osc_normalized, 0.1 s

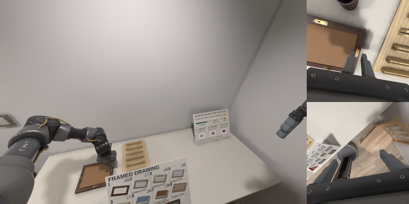R 452 -380 564, 0 0 -100, 0 -100 0, 110. L 426 408 63, 0 0 -100, 46 -89 0, 18. Base. Head 14 32. Camera 137 22 821, 82 21 -53, 25 -97 0

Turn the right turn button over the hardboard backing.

[0.000, 0.000, 0.000, 0.000, 0.000, 0.000, -1.00, 0.000, -0.001, -0.037, 0.000, 0.000, 0.000, 0.68, 0.000, 0.000, 0.000, 0.000, 0.000]
